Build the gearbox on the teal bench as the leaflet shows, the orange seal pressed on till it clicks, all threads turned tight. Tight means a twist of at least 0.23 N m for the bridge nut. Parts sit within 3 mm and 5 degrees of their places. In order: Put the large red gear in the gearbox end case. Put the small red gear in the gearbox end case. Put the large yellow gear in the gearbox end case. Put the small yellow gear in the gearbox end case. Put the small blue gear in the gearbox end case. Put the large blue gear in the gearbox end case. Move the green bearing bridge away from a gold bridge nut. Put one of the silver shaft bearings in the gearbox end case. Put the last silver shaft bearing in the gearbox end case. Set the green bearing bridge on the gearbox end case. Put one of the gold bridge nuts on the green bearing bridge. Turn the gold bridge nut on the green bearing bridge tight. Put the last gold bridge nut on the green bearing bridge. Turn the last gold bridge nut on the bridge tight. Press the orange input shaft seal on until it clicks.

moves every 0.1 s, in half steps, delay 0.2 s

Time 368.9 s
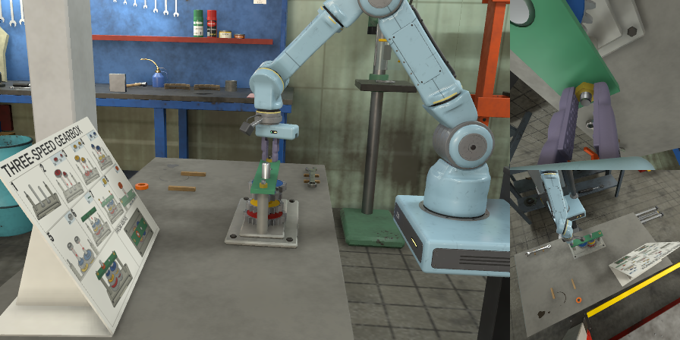C516 R509581567500600500408500540016e570478549

R504500499500524498500
hold
hold
R500500500500502500510
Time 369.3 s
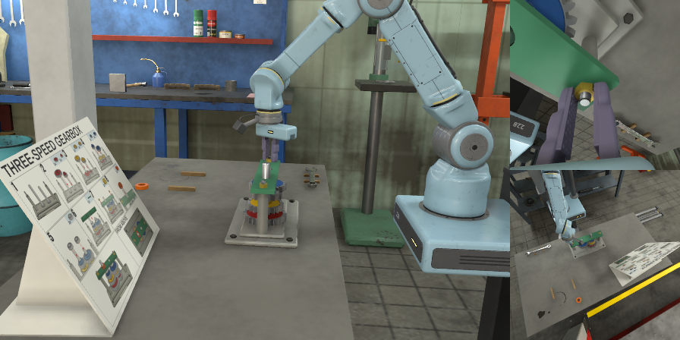C516 R510581568500600500424500565017e569478547

R498500500
hold
R500502500
hold
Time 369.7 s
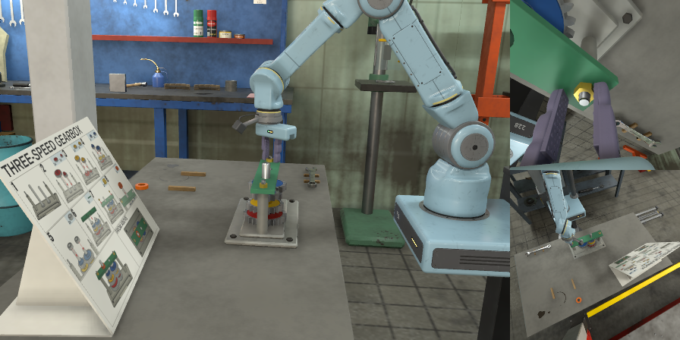C516 R509580568500600500424500566027e569478547

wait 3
R498498502
R497494503
R497478503
R495462503500498500503
R478464511500484502500
